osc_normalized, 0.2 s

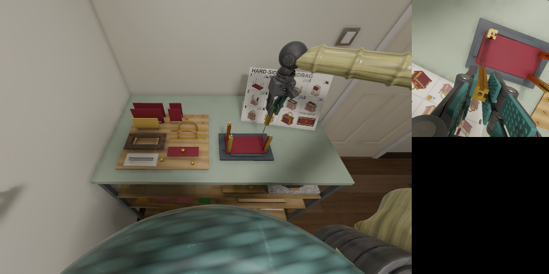R 629 -400 235, -1 -1 -100, 14 99 -1, 17. Base. Head -10 51. Camera 125 -14 731, 62 -11 -78, -17 -99 0

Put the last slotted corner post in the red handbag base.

[0.002, 0.005, -0.156, 0.000, 0.000, 0.000, 0.99, 0.000, 0.000, 0.000, 0.000, 0.000]
